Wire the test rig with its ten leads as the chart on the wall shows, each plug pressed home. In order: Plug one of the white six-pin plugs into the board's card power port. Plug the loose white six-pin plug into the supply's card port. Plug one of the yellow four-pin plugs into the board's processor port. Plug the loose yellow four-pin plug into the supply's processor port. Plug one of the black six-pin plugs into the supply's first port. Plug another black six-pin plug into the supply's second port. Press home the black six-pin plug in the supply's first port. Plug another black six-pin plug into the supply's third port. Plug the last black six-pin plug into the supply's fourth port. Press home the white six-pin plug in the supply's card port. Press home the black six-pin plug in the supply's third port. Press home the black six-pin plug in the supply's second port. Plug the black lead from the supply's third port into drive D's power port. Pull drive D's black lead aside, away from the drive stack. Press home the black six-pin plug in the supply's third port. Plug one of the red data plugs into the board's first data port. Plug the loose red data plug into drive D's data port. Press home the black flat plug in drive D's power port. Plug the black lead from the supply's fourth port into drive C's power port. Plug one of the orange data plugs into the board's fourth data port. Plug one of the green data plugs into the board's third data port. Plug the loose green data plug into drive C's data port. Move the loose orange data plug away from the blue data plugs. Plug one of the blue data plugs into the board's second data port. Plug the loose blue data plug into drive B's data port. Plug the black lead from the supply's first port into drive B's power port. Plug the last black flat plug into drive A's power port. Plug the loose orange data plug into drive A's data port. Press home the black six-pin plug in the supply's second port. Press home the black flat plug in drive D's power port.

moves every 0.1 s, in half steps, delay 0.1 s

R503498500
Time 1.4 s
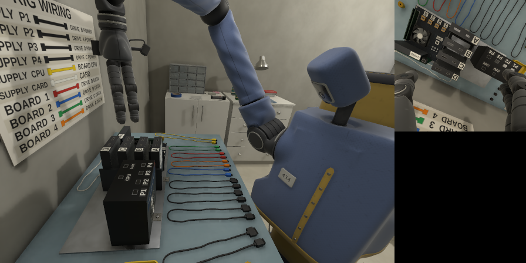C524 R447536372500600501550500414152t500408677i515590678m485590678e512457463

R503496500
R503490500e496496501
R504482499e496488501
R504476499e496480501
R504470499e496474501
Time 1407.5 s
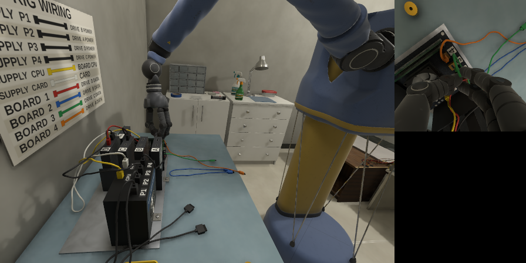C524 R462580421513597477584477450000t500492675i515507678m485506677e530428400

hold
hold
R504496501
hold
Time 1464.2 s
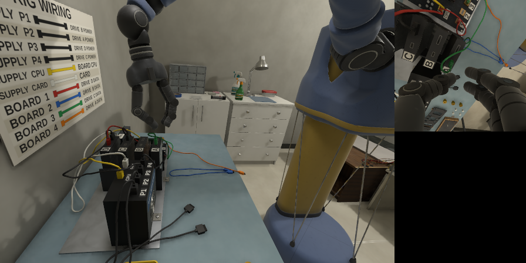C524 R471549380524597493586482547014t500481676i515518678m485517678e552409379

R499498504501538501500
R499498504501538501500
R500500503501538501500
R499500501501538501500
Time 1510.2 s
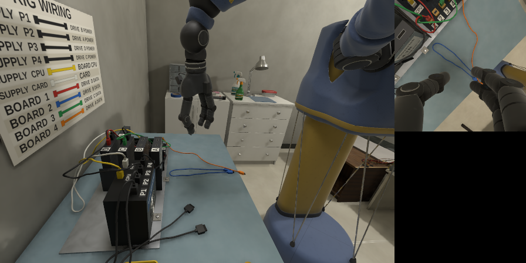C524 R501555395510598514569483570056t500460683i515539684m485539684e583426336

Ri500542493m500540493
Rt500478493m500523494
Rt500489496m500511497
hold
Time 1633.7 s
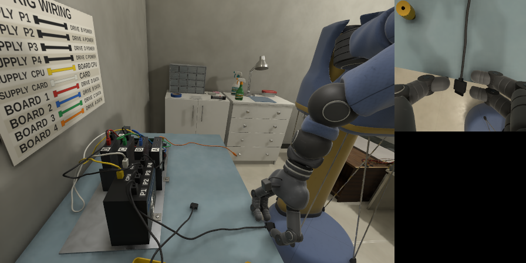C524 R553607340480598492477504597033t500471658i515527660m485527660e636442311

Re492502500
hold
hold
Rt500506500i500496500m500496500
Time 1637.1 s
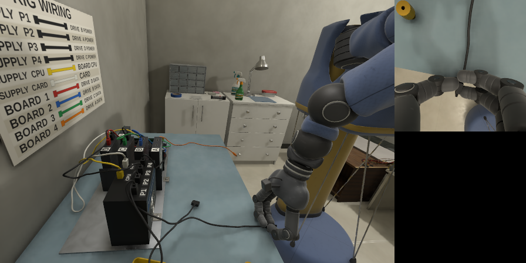C524 R553607340480598492477504597000t500486658i515504658m485510660e635441311

R504482504t500507496i500498499m500494497
R504470504m500493497
R506458506501502499500
R506448511501504496500t500507496m500492496
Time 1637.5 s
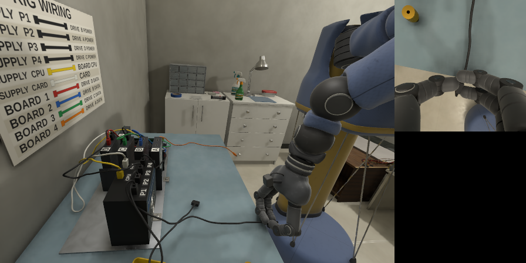C524 R554602340480598492477504597000t500487658i515503657m485510660e637438312

R505440514501506496500e498448521
R505436514503508494500e501444524
R507434513503508494500e507446524
R505432514503506497500e510446524
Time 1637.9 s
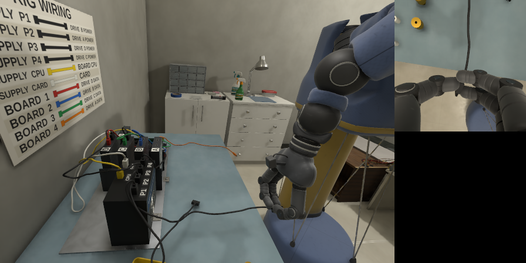C524 R555590343483598494482503598000t500487658i515503657m485510660e638427317

R507430516503506497500e510448527
R505428517501506496500
R507430518501506496500
R507428516501504496500
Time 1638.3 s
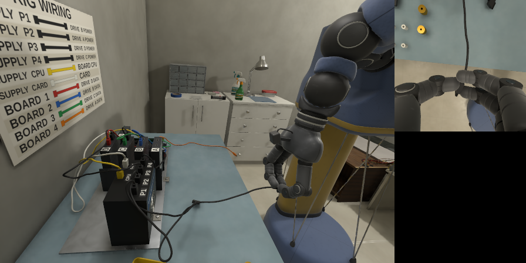C524 R556575346486599496487502599000t500487658i515503657m485510660e641414323

R507426516503504497500e517448534
R507424518503504497500
R508424520503504497500
R507424518503504497500
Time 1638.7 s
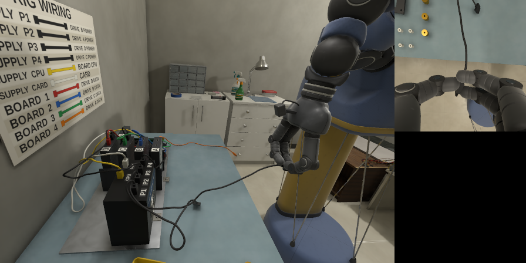C524 R557560350488599497490502599000t500487658i515503657m485510660e646401331

R507426518501504496500e518452538
R507426518501504496500e515452541
R507426518e519456540
R508424517501504499500e524460538
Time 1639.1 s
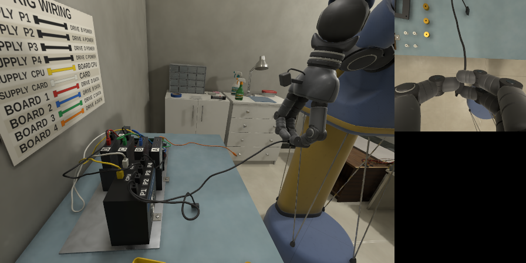C524 R558544353490599498493501600000t500487659i515503657m485510660e652390340

R508428517503504497500e521464536
R506456511e508482520
R501484504501502499500e497498503
hold
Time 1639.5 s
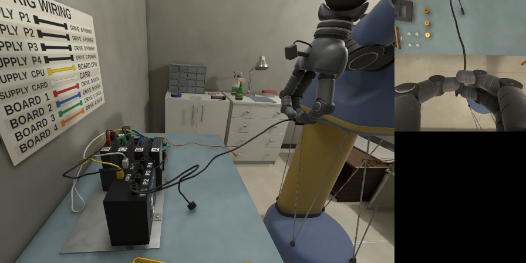C524 R560532356491600499495500600000t500487659i515503657m485510660e658382348

R501498501500500500500
hold
R504496504
hold
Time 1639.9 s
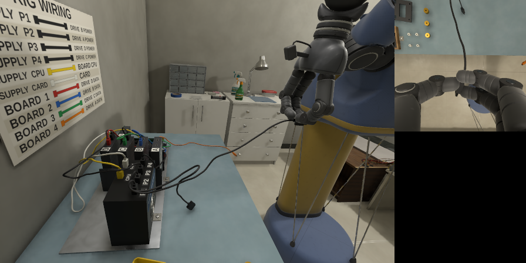C524 R559532355491600499495500600000t500487659i515503657m485510660e658382348

hold
hold
hold
hold
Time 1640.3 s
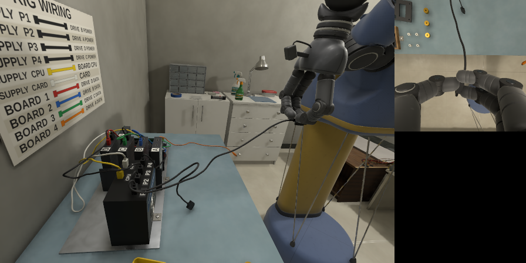C524 R559533356491600499495500600000t500487659i515503657m485510660e658382348

hold
hold
hold
hold
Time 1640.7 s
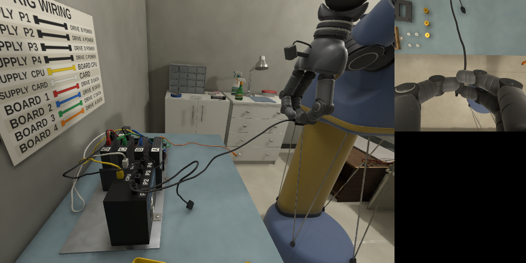C524 R559532356491600499495500600000t500487659i515503657m485510660e658382348

hold
hold
hold
hold
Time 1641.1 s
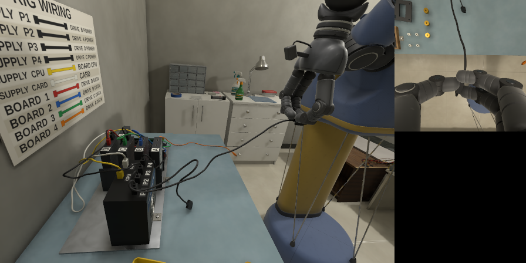C524 R559533356491600499495500600000t500487659i515503657m485510660e658382348

hold
hold
hold
hold
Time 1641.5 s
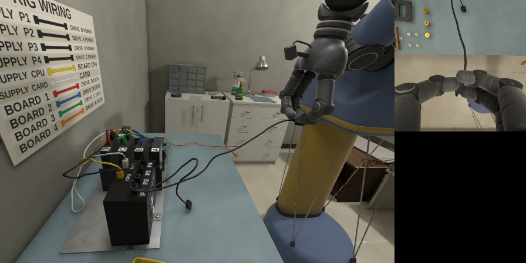C524 R559533356491600499495500600000t500487659i515503657m485510660e658382348

hold
hold
hold
hold
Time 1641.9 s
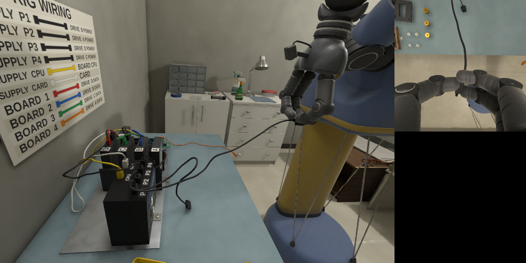C524 R559533356491600499495500600000t500487659i515503657m485510660e658382348

hold
hold
hold
hold
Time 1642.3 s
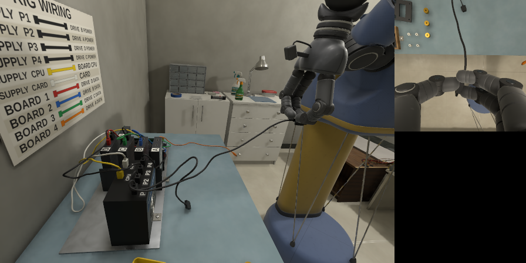C524 R559533356491600499495500600000t500487659i515503657m485510660e658382348

hold
hold
hold
hold
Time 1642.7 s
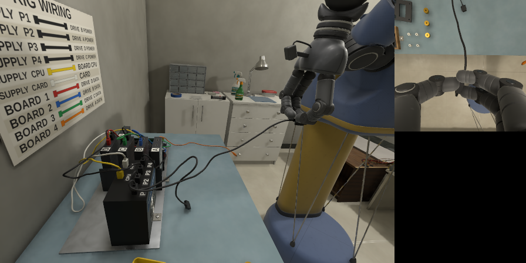C524 R559533356491600499495500600000t500487659i515503657m485510660e658382348

hold
hold
hold
hold
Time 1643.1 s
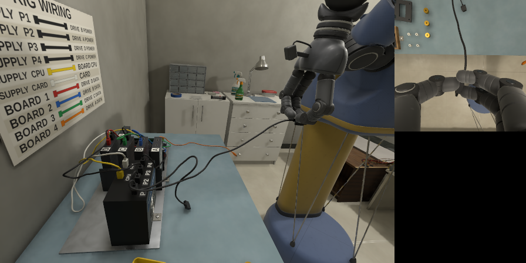C524 R559533356491600499495500600000t500487659i515503657m485510660e658382348

hold
hold
Rt500506497i500499500m500491495
hold
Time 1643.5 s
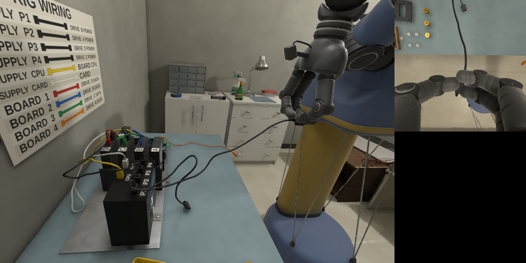C524 R559533356491600499495500600000t500487659i515503657m485510660e658382348

hold
hold
hold
hold
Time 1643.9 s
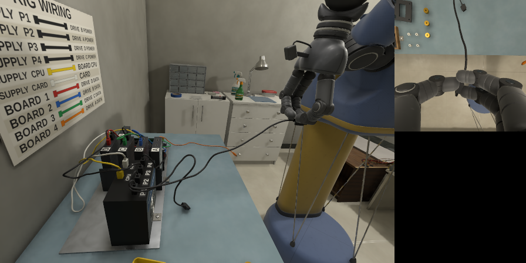C524 R559533356491600499495500600000t500487659i515502657m485510661e658382348

hold
hold
R487472490
R473446478499502501500
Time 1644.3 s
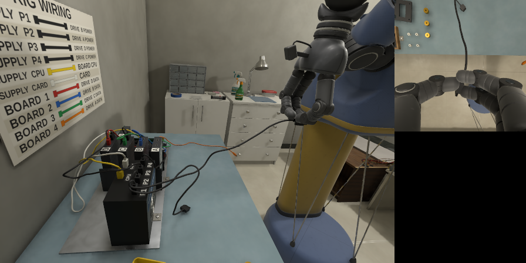C524 R559532355491600499495500600000t500487659i515502657m485510661e658382348

R466434474499504501500
R465436476e490482518
R466436474501502501500e487482521
R466436474
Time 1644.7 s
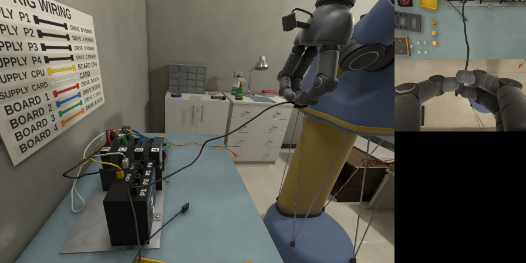C524 R551519349491600499497500600000t500487659i515502657m485510661e658378353

R468436473499504501500
R466436474499504501500
R466438474
R465442476500502503500e474488514
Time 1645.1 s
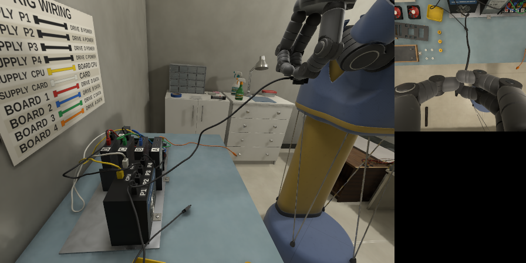C524 R544506343490599500499500600000t500487659i515502657m485510660e657374357

R464446474
R462446475499502501500
R462450475499504501500
R461454474
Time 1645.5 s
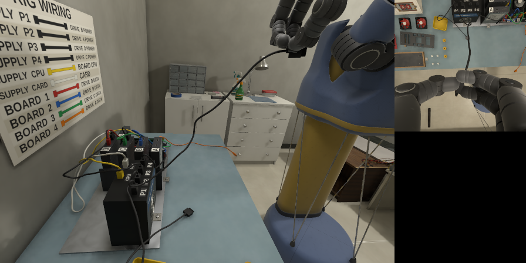C524 R535494337489599500501500600000t500487659i515502657m485510660e653371361

R461456474
R459458475499502501500
R459460478e455498508
R459462478500502503500e452500508
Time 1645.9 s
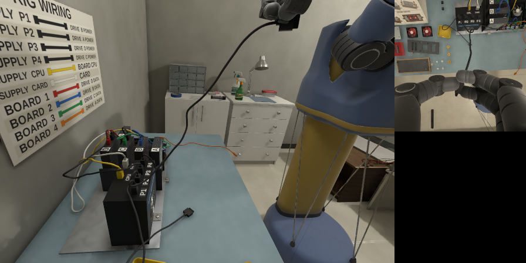C524 R526485331488599500503500600000t500487659i515502657m485510660e646370363

R458464477
R459464475499502501500
R458464477
R458464477499502501500
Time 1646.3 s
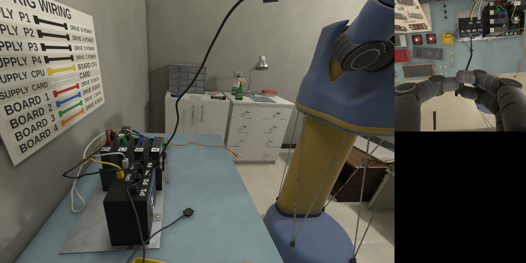C524 R516478325488599500504500600000t500487659i515502657m485510660e637369365

R458466477
R458466477500502503500
R459466478
R461466477499502501500
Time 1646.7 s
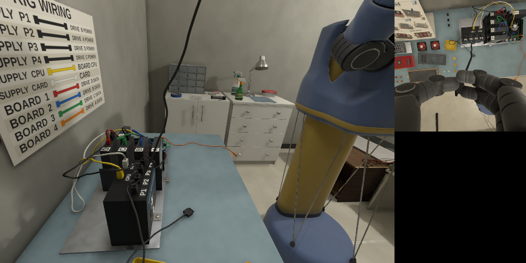C524 R506471320487599501506500600000t500487659i515502657m485510660e627370367

R458464477499502501500
R461466480499502501500
R478478488
R494490497
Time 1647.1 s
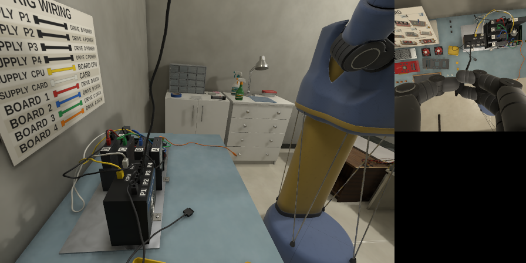C524 R497465314487599501507500600000t500487659i515502657m485510660e617371369

hold
hold
hold
hold
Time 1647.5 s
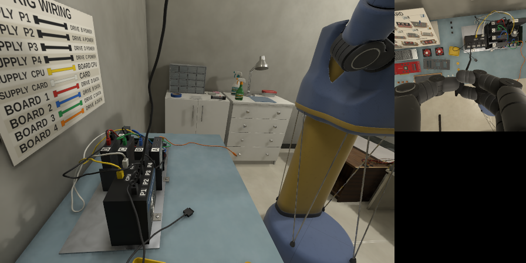C524 R497465314486599500507501600000t500487659i515502657m485510660e616371370

R501498504
hold
hold
hold
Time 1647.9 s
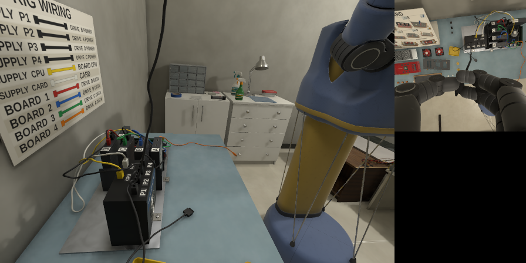C524 R497465314486599500507501600000t500487659i515502657m485510660e616371370

R528520517500498503500
R552544530501496504500e560506467
R567552535501496507500e573508463
R566550536500496506500e568512461
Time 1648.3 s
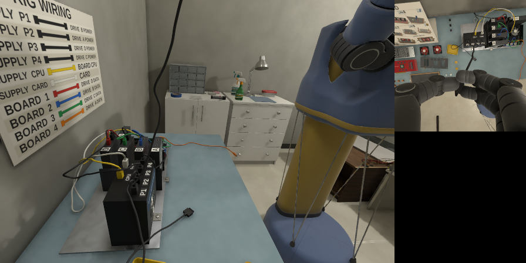C524 R504472318484599500505501600000t500487659i515502657m485510660e624371367

R562554538501496504500e563516461
R559556537501496504500e558518465
R560556536501496504500e558520468
R562554535501496504500e558522468
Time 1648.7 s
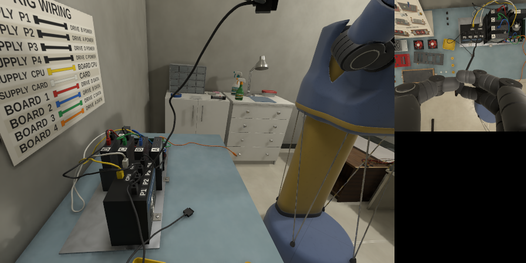C524 R517484325480598499502501600000t500487659i515502657m485510660e641373360

R563554533501496504500e554522470
R560556533500496506500e550524471
R555560530e543528469
R552564528501498504500e536530468
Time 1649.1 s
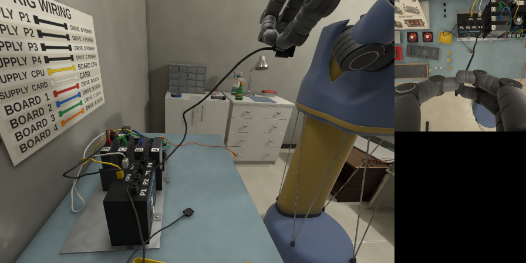C524 R530497332477597499499501600000t500487659i515502657m485510660e655376354

R548570523501496504500e532532466
R545572520501496504500e523534466
R541576516500496503500
R537576515500498503500
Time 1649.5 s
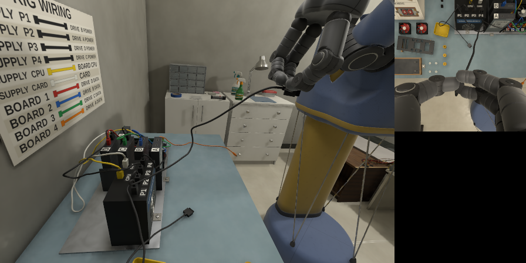C524 R539513336474596499496500600000t500487659i515502657m485510660e664383348

R532580513500498503500
R532580510499496504500e502544459
R532580510e499542462
R531578512500498503500e499548459
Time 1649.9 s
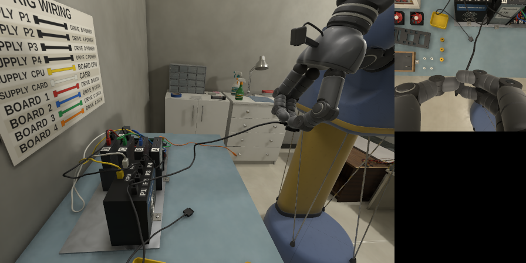C524 R546532338472596498494501600000t500487659i515502657m485510660e666391340

R530580510500498503500e499552456
R531580509499496504500e499556456
R531580509499496504500e499560456
R530578510e499562456
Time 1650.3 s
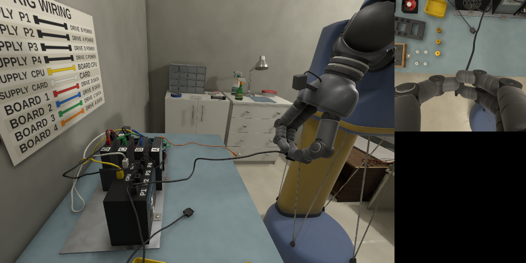C524 R552550340469595497492500600000t500487659i515502657m485510660e667402332

R524576510500498503500e498564458
R521574507499496504500e498564460
R518572507499496504500e496566462
R515568507500496506500e498568463
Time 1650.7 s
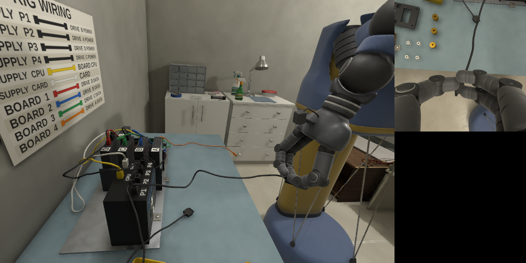C524 R557567341467594496489500599000t500487659i515502657m485510660e668415323

R511566506500496506500
R510564504499496504500
R508564506499496504500
R507562504499496504500e496570473
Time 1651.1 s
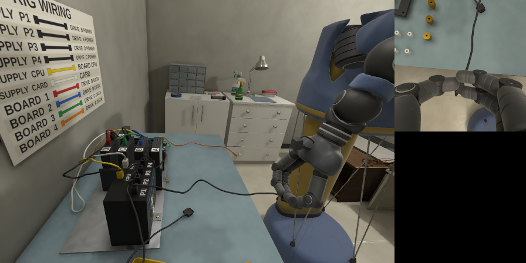C524 R559582342464593495487500599000t500487659i515502657m485510660e668429316

R507562504497496506500e499570476
R507562504497496506500e502572476
R507554504
R507546504500498503500
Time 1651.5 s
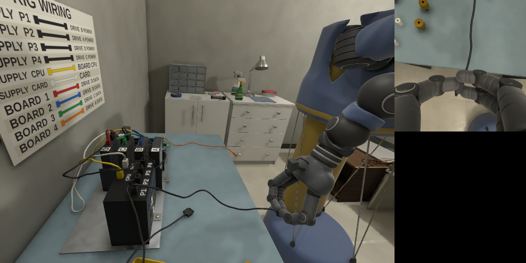C524 R559596342461592493484500599000t500487659i515502657m485510660e668444311

R507540504
R506532503
R504526501
R504524501
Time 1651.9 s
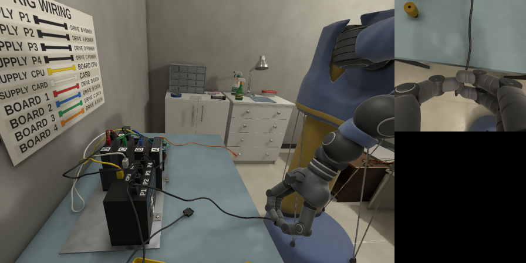C524 R560605343460591493483500599000t500487659i515502657m485510660e670454308

R504524501e494526494
R504520501e493522496
R503510503e494516497
R503502503e496510499
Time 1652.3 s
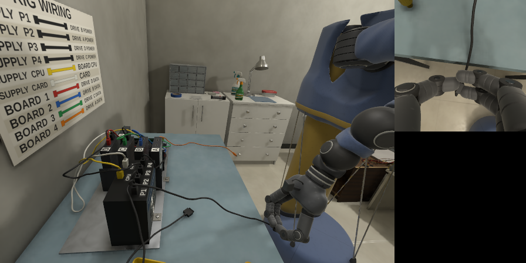C524 R561610343460591493483500599000t500487659i515502657m485510660e669459307

hold
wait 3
R500496500
hold
R503496500
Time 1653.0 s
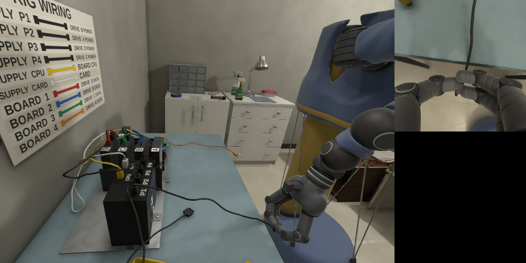C524 R561610343460591493483500599000t500487659i515502657m485510660e669460307

hold
R501496501
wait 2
Rt500504498m500493497
Rt500501499m500498499
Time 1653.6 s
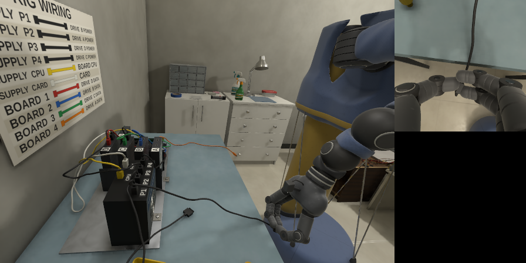C524 R561610342460591493483500599000t500487659i515502657m485510660e670460307

Rt500499500i500501500m500501500
Rt500497500i500503500m500503500
Rt500496500i500504500m500504500
Rt500495500i500506501m500505500
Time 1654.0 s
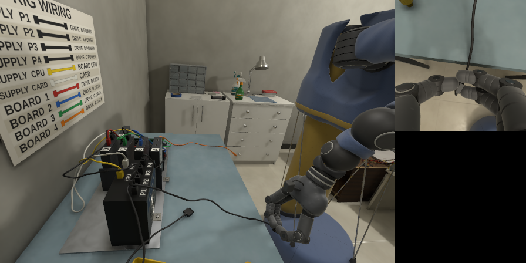C524 R561610342460591493483500599000t500486659i515503657m485512661e670460307

Rt500490500i500519502m500512499
Ri500520502m500510499
Rt500496500i500512502m500506500
Rm500501500
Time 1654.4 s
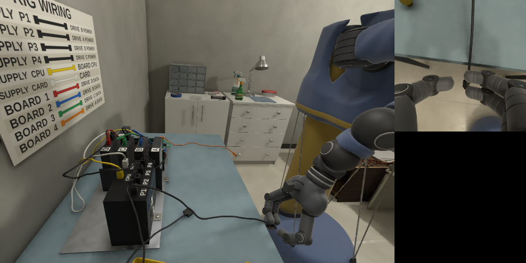C524 R561610342460591493483500599021t500476659i515519659m485522660e670460307

hold
Rm500499500
hold
hold
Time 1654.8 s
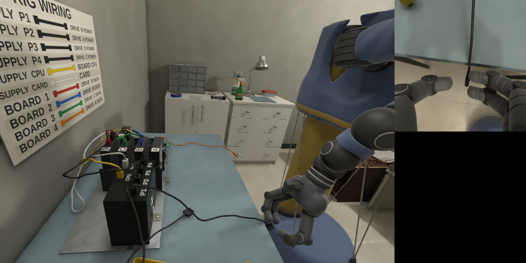C524 R561610342460591493483500599025t500476659i515523660m485523660e670460307

hold
hold
hold
hold
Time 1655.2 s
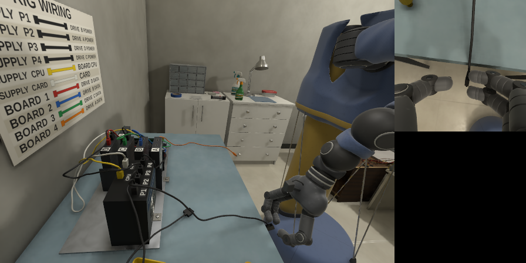C524 R561610342460591493483500599024t500476659i515523660m485523660e670460307

hold
hold
hold
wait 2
Re480484500
